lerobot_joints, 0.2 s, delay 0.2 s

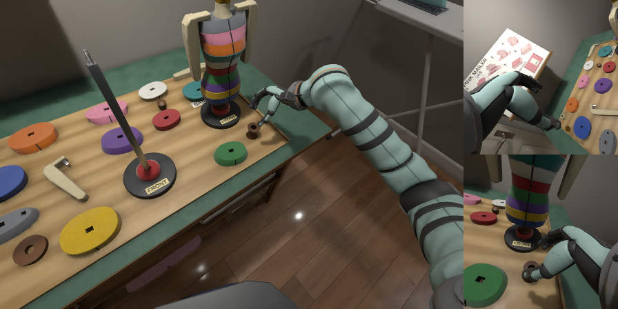R joints 38 50 -13 108 79 -79 68, 571 -211 97, 0 50 -87, 100 -1 0, 54, tips 13 6 105, 18 73 106, 3 73 105. L joints 41 108 24 106 138 -107 63, 423 366 463, 17 -2 -98, -98 9 -18, 69, tips 12 2 104, 18 -80 106, 3 -80 106. Torso joints 166. Base. Head -14 43. Camera 189 -20 508, 54 -18 -82, -24 -97 6
{"right_j1.pos": 38.3, "right_j2.pos": 50.0, "right_j3.pos": -12.8, "right_j4.pos": 107.8, "right_j5.pos": 79.4, "right_j6.pos": -79.2, "right_j7.pos": 68.2, "right_grip.pos": 67, "right_thumb_x.pos": 12.6, "right_thumb_y.pos": 6.0, "right_thumb_z.pos": 104.8, "right_index_x.pos": 17.7, "right_index_y.pos": 72.7, "right_index_z.pos": 105.7, "right_middle_x.pos": 3.5, "right_middle_y.pos": 73.0, "right_middle_z.pos": 105.3, "left_j1.pos": 40.6, "left_j2.pos": 108.4, "left_j3.pos": 24.2, "left_j4.pos": 106.2, "left_j5.pos": 137.8, "left_j6.pos": -107.5, "left_j7.pos": 62.6, "left_grip.pos": 86, "left_thumb_x.pos": 12.4, "left_thumb_y.pos": 1.8, "left_thumb_z.pos": 104.5, "left_index_x.pos": 17.7, "left_index_y.pos": -80.1, "left_index_z.pos": 105.6, "left_middle_x.pos": 3.1, "left_middle_y.pos": -79.9, "left_middle_z.pos": 105.5, "t1.pos": 166.1, "forward.pos": 0.0, "left.pos": 0.0, "turn_left.pos": 0.0, "pan.pos": -14.4, "tilt.pos": 42.9}

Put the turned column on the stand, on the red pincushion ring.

{"right_j1.pos": 35.1, "right_j2.pos": 46.9, "right_j3.pos": -13.7, "right_j4.pos": 104.9, "right_j5.pos": 75.0, "right_j6.pos": -74.0, "right_j7.pos": 63.0, "right_grip.pos": 68, "right_thumb_x.pos": 12.8, "right_thumb_y.pos": 5.6, "right_thumb_z.pos": 104.8, "right_index_x.pos": 17.7, "right_index_y.pos": 72.9, "right_index_z.pos": 105.7, "right_middle_x.pos": 3.4, "right_middle_y.pos": 73.0, "right_middle_z.pos": 105.3, "left_j1.pos": 40.6, "left_j2.pos": 108.3, "left_j3.pos": 24.3, "left_j4.pos": 106.2, "left_j5.pos": 137.8, "left_j6.pos": -107.5, "left_j7.pos": 62.6, "left_grip.pos": 86, "left_thumb_x.pos": 12.5, "left_thumb_y.pos": 2.5, "left_thumb_z.pos": 104.5, "left_index_x.pos": 17.6, "left_index_y.pos": -79.8, "left_index_z.pos": 105.5, "left_middle_x.pos": 3.2, "left_middle_y.pos": -80.7, "left_middle_z.pos": 105.5, "t1.pos": 166.1, "forward.pos": 0.0, "left.pos": 0.0, "turn_left.pos": 0.0, "pan.pos": -14.4, "tilt.pos": 42.9}
